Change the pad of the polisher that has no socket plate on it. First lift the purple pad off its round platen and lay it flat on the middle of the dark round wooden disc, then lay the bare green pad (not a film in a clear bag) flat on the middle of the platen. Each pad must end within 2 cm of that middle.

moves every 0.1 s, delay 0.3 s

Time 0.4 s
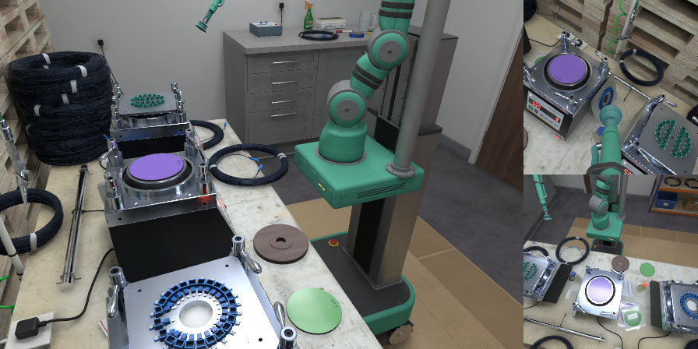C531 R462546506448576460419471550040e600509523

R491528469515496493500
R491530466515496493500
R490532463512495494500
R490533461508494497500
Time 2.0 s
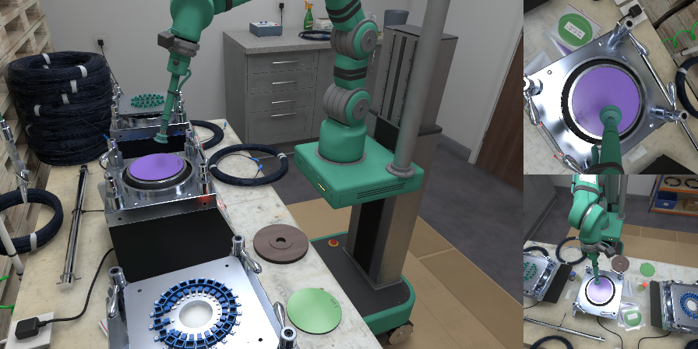C531 R443597444470594482405471508040e551511512

hold
hold
hold
R502500502
hold
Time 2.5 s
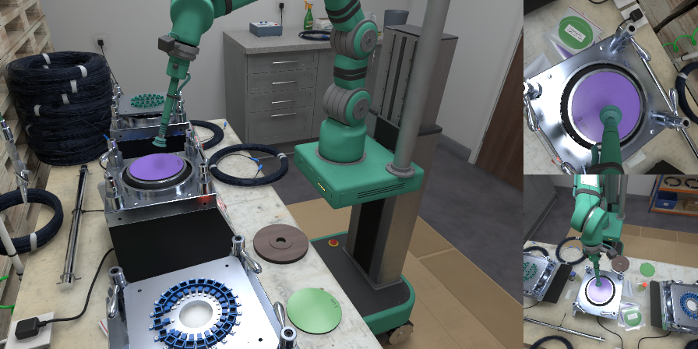C531 R443598442470593481405470507040e550511512

R502500501
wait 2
R500510499502500497460
R498521498504500493500
R497526497505500492500
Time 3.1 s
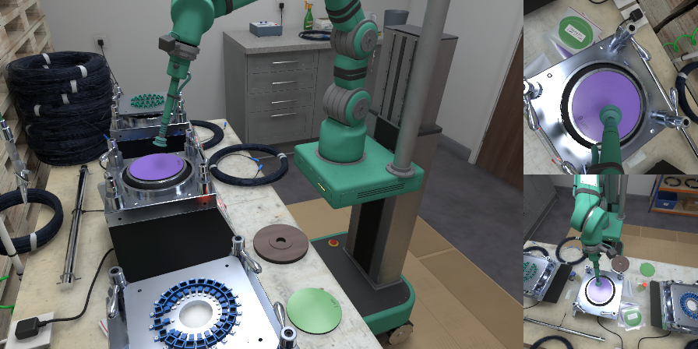C531 R443598443470593480405470507040e550511512

R497524498505500493500
R498519498503500495500
R499515499501500497500
R500510500
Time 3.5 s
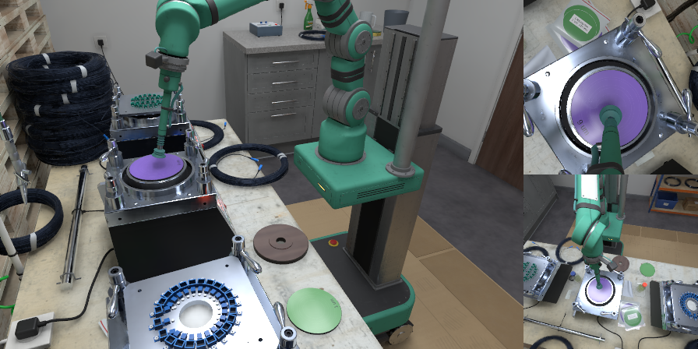C531 R442606441479597486402479505000e543514507

R501507500
R501505500
R501503501
R501497500
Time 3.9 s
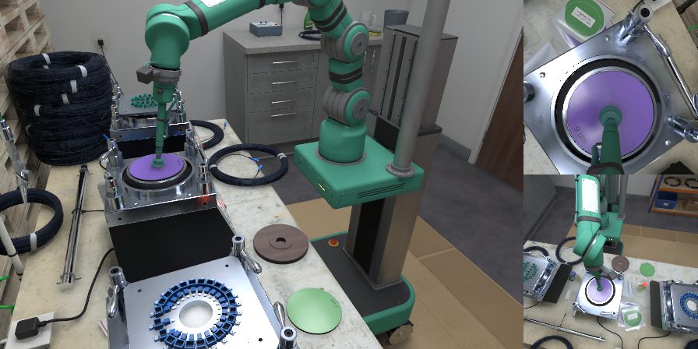C531 R441612441483598488402483505000e537517503

R501490501
R502478501498500504500
R505470502497500505500
R508465502497500505500
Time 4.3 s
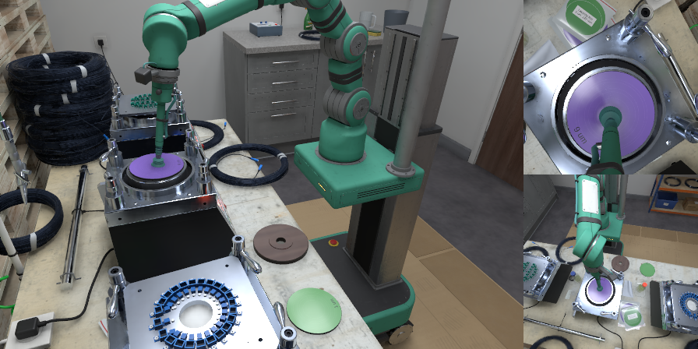C531 R441611441484598489401485505000e536518503

R509468502497499505500
R507480502
hold
hold
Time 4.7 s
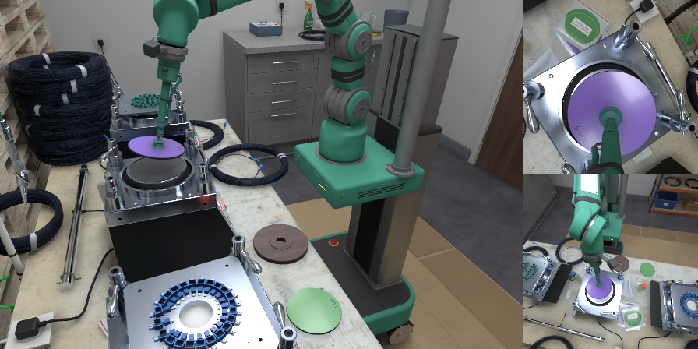C531 R443598441477596485403478506000e543514507

hold
R513489500500499500500
R527481500500496500500
R541479501500494501500
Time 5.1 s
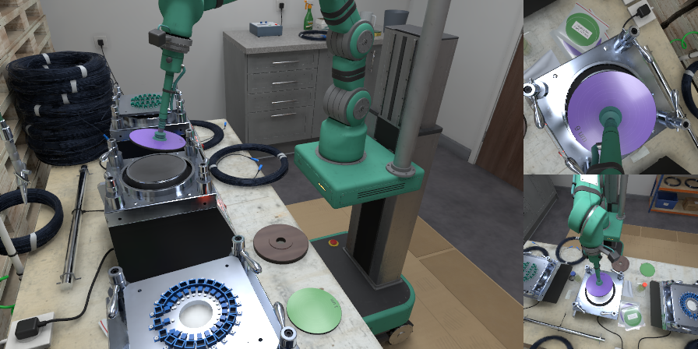C531 R444595441476596484403476505000e546512509

R549486502500493501500
R554493504500492501500
R555501505500491500500
R554509505500491499500
